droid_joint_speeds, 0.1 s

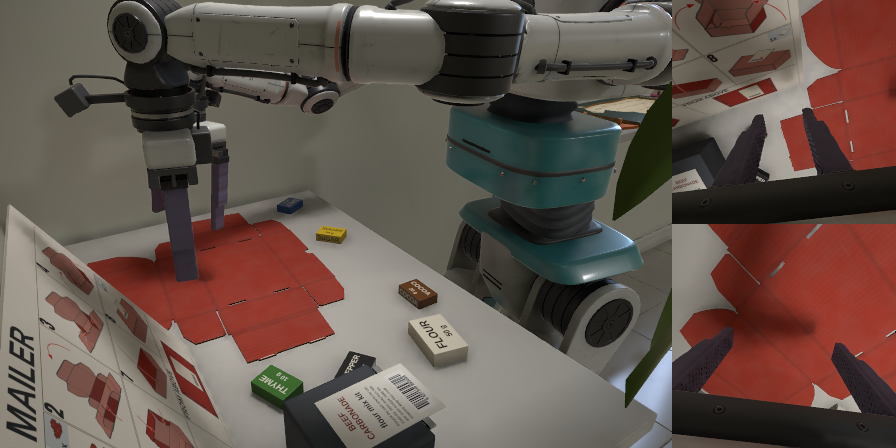R joints 65 13 -46 63 -134 101 -14, 620 -147 919, 14 4 -99, -72 69 -7, 122. L joints 92 11 -87 44 -91 91 -144, 627 127 974, 3 -3 -100, 4 -100 3, 46. Torso joints 382. Base. Camera 604 661 1256, -28 -86 -43, -95 32 -2

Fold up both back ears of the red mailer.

[0.03, 0.23, 0.28, -0.48, 0.06, -0.23, 0.42, 0.30, -0.21, -0.06, -0.04, 0.28, -0.12, -0.38, 0.49, 0.64, -0.001, 0.000, 0.000, 0.00]
